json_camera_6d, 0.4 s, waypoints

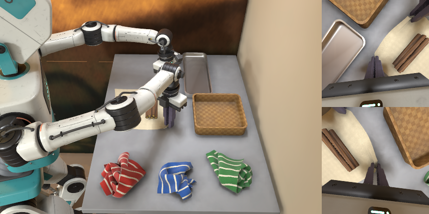R 34 65 1281, 0 73 68, 77 44 -47, 11. L 46 -75 1428, 12 80 59, -69 49 -53, 2. Base. Camera 938, 0 -73 -68
{"right": {"position": [0.034, 0.065, 1.281], "rotation": [0.643, -0.524, 0.559, 0.766, 0.439, -0.470], "gripper": 0.011}, "left": {"position": [0.046, -0.075, 1.428], "rotation": [0.715, 0.340, -0.611, -0.689, 0.495, -0.530], "gripper": 0.002}, "base": [0.000, 0.000, 0.000]}

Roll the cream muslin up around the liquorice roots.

{"right": {"position": [0.032, 0.066, 1.284], "rotation": [0.645, -0.521, 0.559, 0.764, 0.440, -0.471], "gripper": 0.008}, "left": {"position": [0.046, -0.073, 1.429], "rotation": [0.715, 0.340, -0.611, -0.689, 0.493, -0.532], "gripper": 0.005}, "base": [0.000, 0.000, 0.000]}
